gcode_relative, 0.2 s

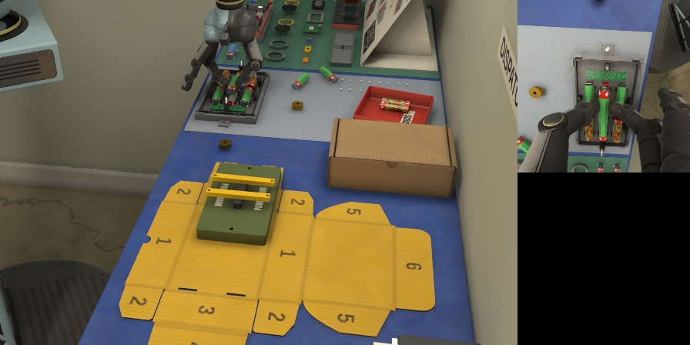R 552 -19 883, 1 -1 -100, -84 55 -1, 11, tips 0 -18 175, 30 100 175, 0 16 177, -30 100 175. Base. Camera 18 -1348 1610, 34 75 -57, 91 -41 0

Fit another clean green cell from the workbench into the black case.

G91 G1 X-1.4 Y0.5 Z-6.9 A0.0 B0.0 C0.0 S0.1
